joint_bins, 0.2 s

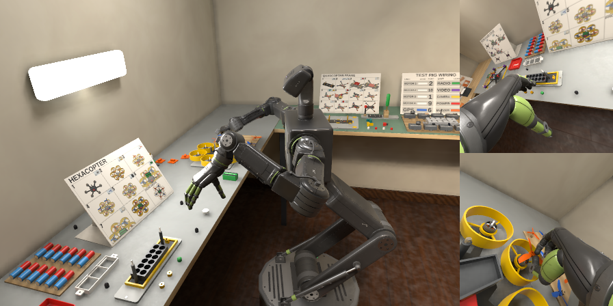R joints 84 77 -93 124 29 -104 102, 424 -468 881, 11 -35 -93, 48 -80 35, 0, tips 18 36 106, 19 53 108, 6 44 66, -10 42 59, -21 40 54. L joints 102 86 -75 122 -105 92 -127, 402 398 1009, 0 -1 -100, -94 -35 1, 96, tips 15 12 123, 21 -106 124, 4 -106 125, -13 -107 122, -28 -104 102. Torso joints 316. Base. Camera 203 1358 1590, 10 -91 -39, -99 -8 -8

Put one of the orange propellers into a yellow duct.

127 128 127 128 127 129 129 1 128 128 128 128 128 128 128 128 128 128 128 128 128 128 128 128 128 128 128 128 128 128 255 128 128 128 128 128 128 128 128 128 128 128 128 128 128 128 128 128 128 128
